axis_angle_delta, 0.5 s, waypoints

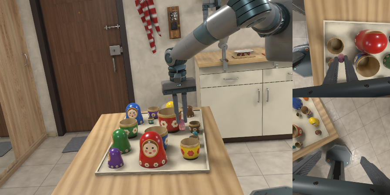R 443 13 1311, 0 0 -100, 0 -100 0, 128. L 277 616 1018, -1 0 -100, 72 69 -1, 19. Base. Camera -365 1520 1461, 64 -71 -29, -76 -64 -11

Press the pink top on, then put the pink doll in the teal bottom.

right position: -0.1 -0.1 0.0; rotation: 0.82 -0.56 -0.10 0.1
left position: 18.4 -10.5 1.6; rotation: 0.08 -0.99 -0.07 0.3; gripper: 0.0
base: 0.0 0.0 0.0
